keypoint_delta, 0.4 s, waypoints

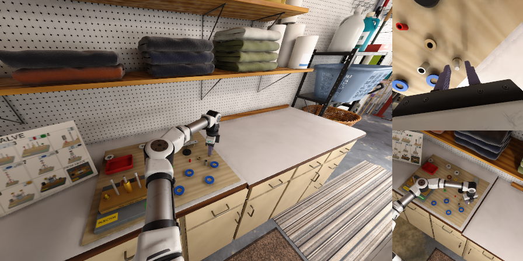R 89 510 619, 0 100 1, 29 -1 96, 34. Base. Camera 557, 0 51 86, 100 0 0

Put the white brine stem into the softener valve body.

R500500500510499532490500467 B500500500
